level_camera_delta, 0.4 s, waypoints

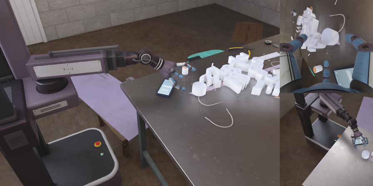R 202 705 1016, 84 54 -4, -54 84 4, 111, tips 0 -64 147, 55 32 147, -55 32 147. Camera 806, -3 61 79, 100 5 0

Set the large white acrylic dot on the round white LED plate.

done
